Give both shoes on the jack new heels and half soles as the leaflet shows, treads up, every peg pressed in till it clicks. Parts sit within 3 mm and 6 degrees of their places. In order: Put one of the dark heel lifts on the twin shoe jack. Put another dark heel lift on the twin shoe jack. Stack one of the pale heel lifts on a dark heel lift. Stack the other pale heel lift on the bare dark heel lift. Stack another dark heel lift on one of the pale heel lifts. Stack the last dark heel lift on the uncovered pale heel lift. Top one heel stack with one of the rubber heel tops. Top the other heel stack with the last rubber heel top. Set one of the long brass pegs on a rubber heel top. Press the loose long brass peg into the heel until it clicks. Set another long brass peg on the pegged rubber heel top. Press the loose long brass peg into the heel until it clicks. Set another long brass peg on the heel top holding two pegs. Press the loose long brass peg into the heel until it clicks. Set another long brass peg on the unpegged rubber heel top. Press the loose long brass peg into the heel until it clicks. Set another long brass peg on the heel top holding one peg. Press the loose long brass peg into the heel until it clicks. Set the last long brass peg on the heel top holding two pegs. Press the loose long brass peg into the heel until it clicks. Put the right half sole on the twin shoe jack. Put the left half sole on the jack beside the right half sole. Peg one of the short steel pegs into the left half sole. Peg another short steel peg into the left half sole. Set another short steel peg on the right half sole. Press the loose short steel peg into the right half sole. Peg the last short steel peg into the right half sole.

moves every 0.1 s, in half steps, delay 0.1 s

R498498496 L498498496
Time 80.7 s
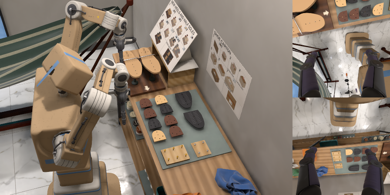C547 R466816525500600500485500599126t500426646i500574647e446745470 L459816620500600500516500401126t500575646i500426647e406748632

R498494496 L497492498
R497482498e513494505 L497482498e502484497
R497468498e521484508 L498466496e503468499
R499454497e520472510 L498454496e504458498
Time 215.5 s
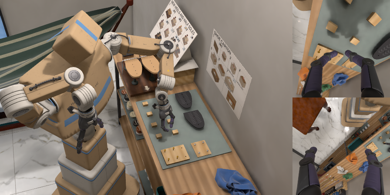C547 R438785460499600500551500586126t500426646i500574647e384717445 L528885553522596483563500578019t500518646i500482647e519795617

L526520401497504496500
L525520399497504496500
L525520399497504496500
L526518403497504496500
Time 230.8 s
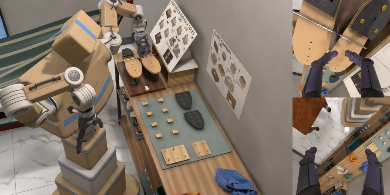C547 R438785460499600500551500586126t500426646i500574647e385717445 L493864687515598488566499575018t500518646i500483647e441765676

L525498387496500499500
L523496387e513516506
L521498388496502499500
L523502387495502497500
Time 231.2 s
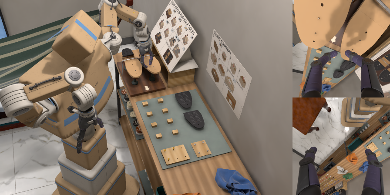C547 R438785460499600500551500586126t500426646i500574647e385717445 L499864663516598487566499575019t500518646i500482647e441767677

L523506387
L525510387498500498500
L526514389498500498500
L526518389496500499500
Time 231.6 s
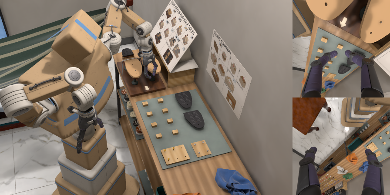C547 R438785460499600500551500586126t500426646i500574647e385716444 L504866640517597485567499574019t500518646i500482647e454771678

L524522393
L524524393498500498500
L524524393497500496500
L524524393
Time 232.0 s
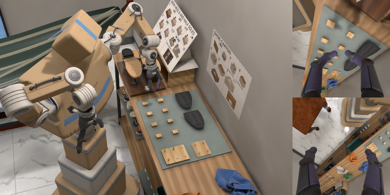C547 R439785460499600500551500586126t500426646i500574647e385716444 L511871617518597484567500574019t500518646i500482647e478777672

L524524393
L524522393498500498500
L524522393
L525524395497500496500e576528398
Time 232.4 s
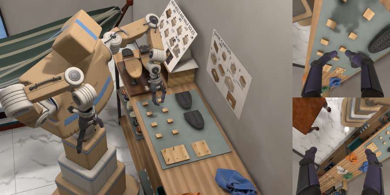C547 R439785460499600500551500586126t500426646i500574647e385716444 L517877594519597483567500575019t500518646i500482647e502785655

L526524393
L527522397
L524522393498500498500
L524524393497500496500
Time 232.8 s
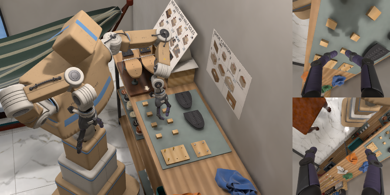C547 R439785460499600500551500586126t500426646i500574647e384717445 L523883572521596482567500575019t500518646i500482647e515791633

L525524395
L525524397497500496500
L527524395
L525522399497500496500
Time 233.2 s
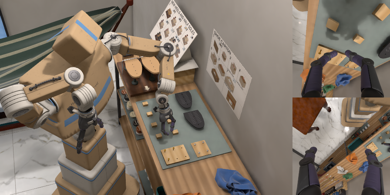C547 R438785460499600500551500586126t500426646i500574647e384717445 L528889549522596481567500575019t500518646i500482647e520797611

L519514426
L510506460
L502500488
L500498498
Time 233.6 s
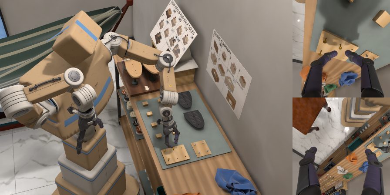C547 R438785460499600500551500586126t500426646i500574647e384717445 L533893533523595480567500575019t500518646i500482647e518800596

hold
hold
hold
hold
L499498504
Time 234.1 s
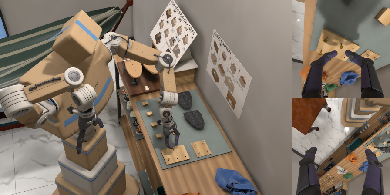C547 R438785460499600500551500586126t500426646i500574647e384717445 L533893533523595480567500575019t500518646i500482647e518800596

hold
L499498504
hold
hold
hold
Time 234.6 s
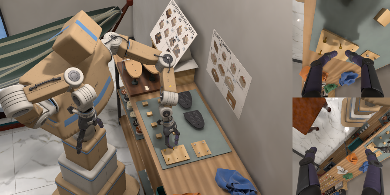C547 R438785460499600500551500586126t500426646i500574647e384717445 L533893533523595480567500575019t500518646i500482647e518800596

L498508500
L498520500
L496524501
L498522500
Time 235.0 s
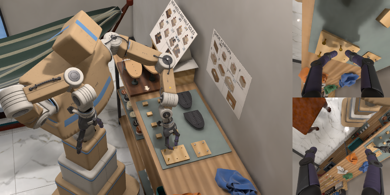C547 R438785460499600500551500586126t500426646i500574647e384717445 L533896533523595480567500575019t500518646i500482647e518802596

L498512502
L498502502
hold
hold
Lt500494500i500505500
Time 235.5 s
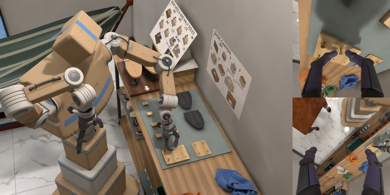C547 R438785460499600500551500586126t500426646i500574647e384717445 L533899533523595480567500575019t500518646i500482647e517804595

L498498500
Lt500494500i500505500
Lt500494500i500506500
Lt500494500i500506500
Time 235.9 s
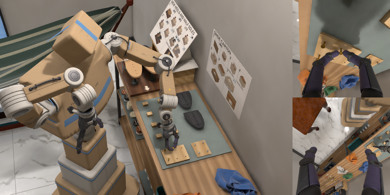C547 R438785460499600500551500586126t500426646i500574647e384717445 L533899533523595480567500575009t500512646i500487647e517804595

Lt500498498i500504498
Lt500497497i500507496
hold
Lt500494498i500508497
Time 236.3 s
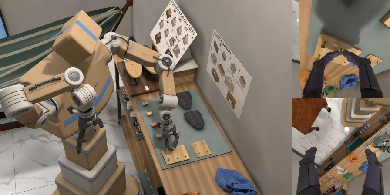C547 R438785460499600500551500586126t500426646i500574647e384717445 L533899533523595480567500575006t500511646i500488646e517804595

Li500507498
L498496502
L498492502e502494498
L498478502e506484499
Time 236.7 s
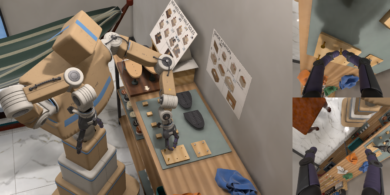C547 R438785460499600500551500586126t500426646i500574647e384717445 L533899533523595480567500575006t500510646i500488647e517804595

L498458502e509476505
L493446521e512470526
L484446553e514468554
L476458581e512470579
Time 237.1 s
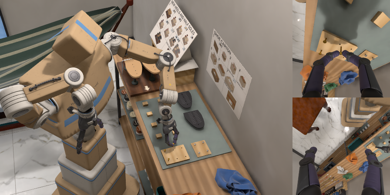C547 R438785460499600500551500586126t500426646i500574647e384717445 L532890536524595479567500575006t500510646i500488647e519799598

L472466597
L471470605
L471472603500500502500
L469470606
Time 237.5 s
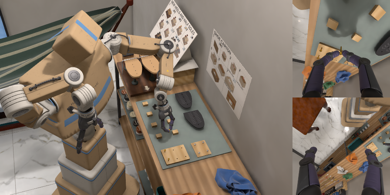C547 R438785460499600500551500586126t500426646i500574647e384717445 L527883556524595479567500575006t500510646i500488647e520794616

L471470603
L471472601
L471472601
L471470601
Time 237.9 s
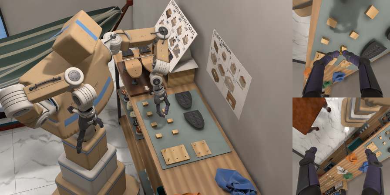C547 R438785460499600500551500586126t500426646i500574647e384717445 L521877578524595479567500575006t500510646i500488647e513789639

L471470603
L471472601
L469470602
L471470600
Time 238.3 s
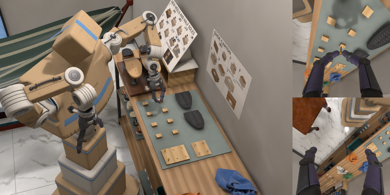C547 R438785460499600500551500586126t500426646i500574647e384717445 L515872600523595479567500575006t500510646i500488647e495782662

L471470601e372468564
L471470601e368470548
L471470601e368474534
L469472602
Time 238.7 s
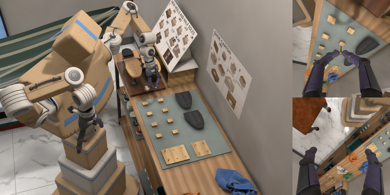C547 R438785460499600500551500586126t500426646i500574647e385717445 L509866622523595479567500575006t500510646i500488647e468775675

L467476600500500500500
L463478601
L459482601
L452486600e419480486
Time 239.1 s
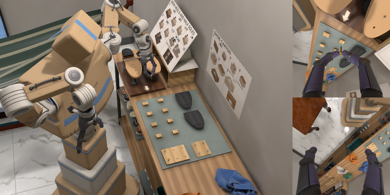C547 R438785460499600500551500586126t500426646i500574647e385717445 L502861643523595479567501575006t500510646i500488647e444769677

L448492597
L444496595
L441496594502500500500
L443496594
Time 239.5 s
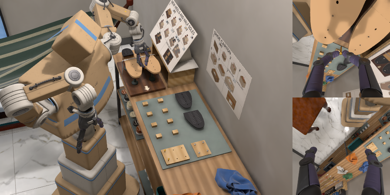C547 R438785461499600500551500586126t500426646i500574647e385717445 L491860664523595478567501575006t500510646i500488647e429765674

L443498594
L443498592e495482495
L441498594
L443498594
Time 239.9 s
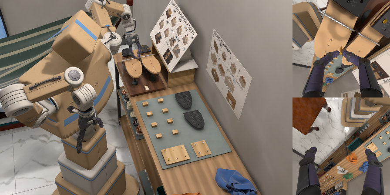C547 R438785461499600500551500586126t500426646i500574647e385717445 L479860684523595478567501575006t500510646i500488647e425761672

L443498592
L443496592
L443498592
L453500578
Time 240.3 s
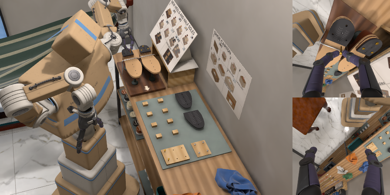C547 R438785461500600500551500586126t500426646i500574647e385717445 L468860704523595478567501575006t500510646i500488647e429761673

L473502547
L487502522502500502500
hold
hold
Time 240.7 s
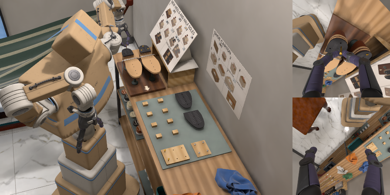C547 R438785461499600500551500586126t500426646i500574647e385717445 L462861713523595478567501574006t500510646i500488647e435765676

hold
Lt500495499i500509497
hold
hold
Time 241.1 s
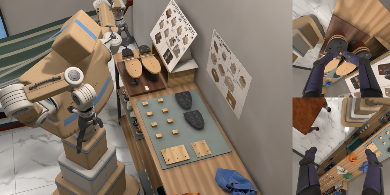C547 R438785461499600500551500586126t500426646i500574647e385717445 L462861713523595479567501575006t500510647i500488647e435765676

L499496496
L499496494
hold
hold
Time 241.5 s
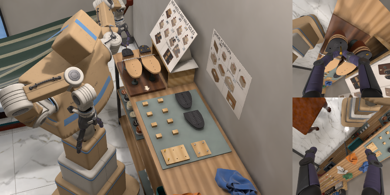C547 R438785461499600500551500586126t500426646i500574647e385717445 L463861712523595479567501574006t500511647i500489647e435765675

hold
L498498500
L496500503
L494504503
L494504503
L494504503
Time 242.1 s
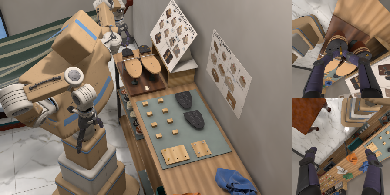C547 R438785461499600500551500586126t500426646i500574647e385717445 L462861713523595479567501575006t500511647i500489647e435766676

L496504501
L498504500
L498504498
L498506498
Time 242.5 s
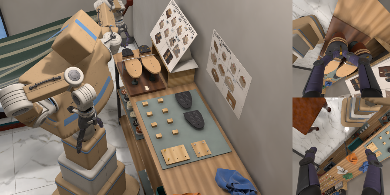C547 R438785461499600500551500586126t500426646i500574647e385717445 L462863714523595479567501574006t500511647i500489647e436767676

L498506498
L500504498
L500502498
L498502498
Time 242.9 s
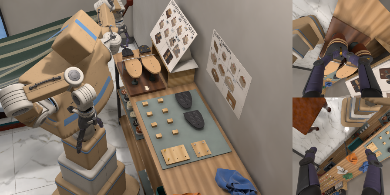C547 R438785461499600500551500586126t500426646i500574647e385717445 L461865714523595479567501575006t500511647i500489647e436769676

hold
hold
hold
Lt500497499i500504499
Lt500499500i500501500
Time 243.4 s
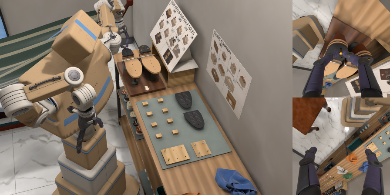C547 R438785461499600500551500586126t500426646i500574647e385717445 L461865714523595479567501575006t500511647i500489647e436769676

Lt500502500i500498500
Lt500504500i500496500
Lt500507499i500495499
Lt500505499
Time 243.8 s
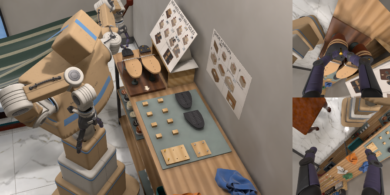C547 R438785461499600500551500586126t500426646i500574647e385717445 L461865714523595479567501575010t500513647i500486647e436769676

Lt500502499i500499499
Li500501500
L500490498t500499500
L499478496
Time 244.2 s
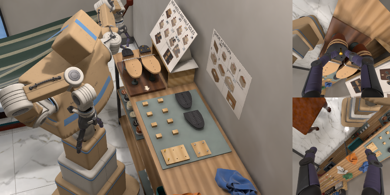C547 R438785461499600500551500586126t500426646i500574647e385717445 L461865714523595479567501574017t500517646i500484646e436769676

L499476496
hold
L500494498
hold
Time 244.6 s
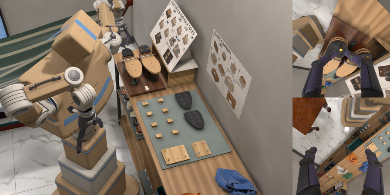C547 R438785460499600500551500586126t500426646i500574647e385717445 L462862713523595479567500575016t500516646i500484647e435767676

hold
L498496498t500495500i500505500
hold
Lt500495500i500505500
Lt500495500i500505500
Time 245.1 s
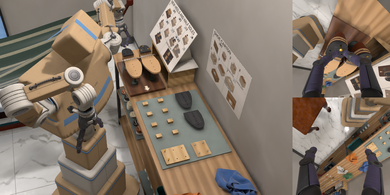C547 R438785461499600500551500586126t500426646i500574647e385717445 L461862714523595479567501574007t500512646i500488647e435767676

Lt500495500i500505500
Lt500495500i500505500
L500498498505500505500t500498499i500502499
L500498498517500516500t500493497i500510496
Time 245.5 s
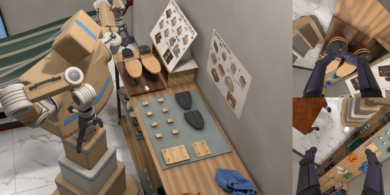C547 R438785461499600500551500586126t500426646i500574647e385717445 L461862714522595479567501575000t500507646i500492647e435767676

L502500498519500519500t500487494i500519491
L501504496t500487494i500519490
L500512498t500494497i500509496
L498516500t500498499i500504498
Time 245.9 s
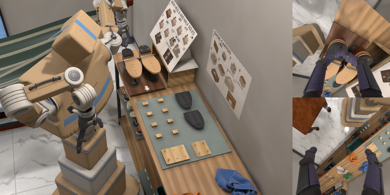C547 R438785460499600500551500586126t500426646i500574647e385717445 L462863713513598488567500575000t500505646i500494646e435763675

L498518498t500493496i500512494
L500518498t500486493i500521489
L500520498t500484492i500523488
L500524500
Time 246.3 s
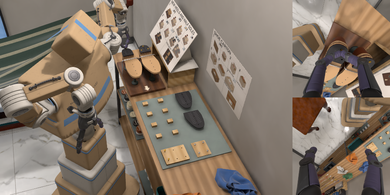C547 R438785460499600500551500586126t500426646i500574647e385717445 L461866713513598488567500575000t500505645i500494645e436765676

L500522500
hold
hold
L506488489
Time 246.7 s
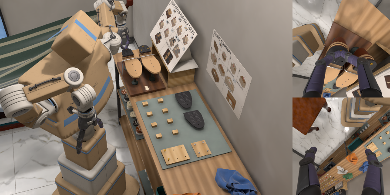C547 R438785460499600500551500586126t500426646i500574647e385717445 L461868713513598488567500575000t500505645i500494646e436767676

L518472473t500492495i500515492
L534472442t500504499i500500498
L546484414500500498500t500512501i500489501e470480488
L554492401498500498500t500512501i500488501e474492492
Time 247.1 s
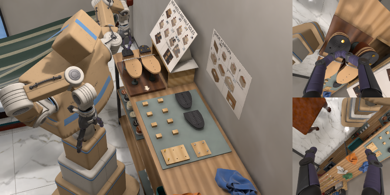C547 R438785461499600500551501586126t500426646i500574647e385717445 L467865705513598488567500575000t500508645i500494645e433762674

L556496403497500496500
L556498405
L556498403496500499500
L556498401496500499500
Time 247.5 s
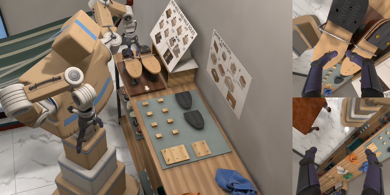C547 R438785461499600500551500586126t500426646i500574647e385717445 L479864685514598488567499575019t500519646i500483646e429761673

L554496401
L556496401497500496500e528518510
L554498405e538522512
L552498405498500498500e549522515
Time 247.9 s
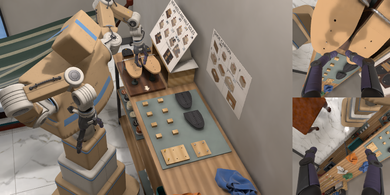C547 R438785460499600500551500586126t500426646i500574647e385717445 L491864664516598487566500575020t500519646i500482646e434763675

L550500401496500499500
L545502398
L537506399498500498500
L531510396497500496500
